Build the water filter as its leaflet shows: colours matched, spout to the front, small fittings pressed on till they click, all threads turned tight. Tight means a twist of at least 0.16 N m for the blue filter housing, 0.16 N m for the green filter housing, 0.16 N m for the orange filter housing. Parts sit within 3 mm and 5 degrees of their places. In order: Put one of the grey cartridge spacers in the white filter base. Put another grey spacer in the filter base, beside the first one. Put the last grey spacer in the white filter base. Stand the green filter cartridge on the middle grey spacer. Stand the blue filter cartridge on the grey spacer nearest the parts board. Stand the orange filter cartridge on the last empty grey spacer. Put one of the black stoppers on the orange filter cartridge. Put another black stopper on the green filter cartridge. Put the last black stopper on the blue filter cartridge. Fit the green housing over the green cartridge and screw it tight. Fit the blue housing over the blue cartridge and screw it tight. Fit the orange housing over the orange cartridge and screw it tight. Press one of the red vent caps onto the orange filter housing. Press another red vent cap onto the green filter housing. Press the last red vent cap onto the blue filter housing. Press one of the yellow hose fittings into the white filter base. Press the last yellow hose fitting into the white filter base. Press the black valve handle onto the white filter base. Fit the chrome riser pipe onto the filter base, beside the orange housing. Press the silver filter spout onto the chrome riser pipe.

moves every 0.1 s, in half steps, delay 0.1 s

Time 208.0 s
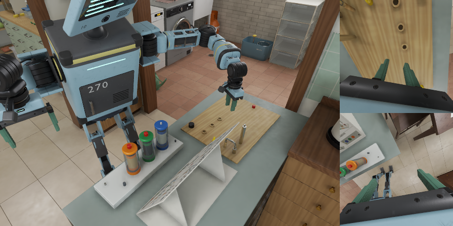C539 R397621371500600500417500444110e326595381 L576684485499600499468500595040e546615555

L587528555
L587530555
L587528557
L587528557e511500473
L587528557e511506466
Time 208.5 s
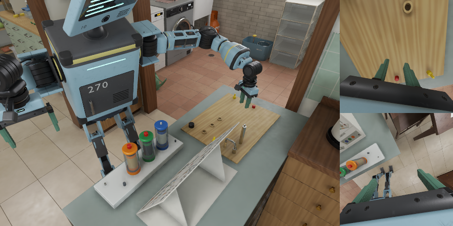C539 R397621371500600500417500444110e326595381 L599692500499600499468501595040e547616554

L585524551e513514455
L566524545
L546516529
L523508516
hold
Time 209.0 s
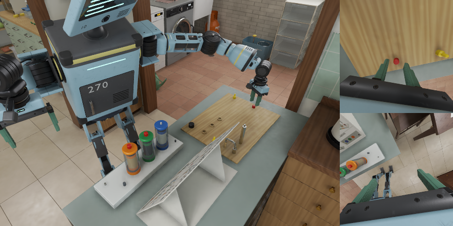C539 R397621371500600500417500444110e326595381 L617698511499600499468501595040e550620543

L500500500
hold
L500504500
L502518499
L502534499
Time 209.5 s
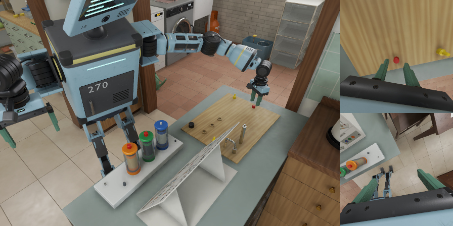C539 R397621371500600500417500444110e326595381 L617698511500600499468501595040e550620542

L502536499
L500530500
L498516501
L500506500
hold
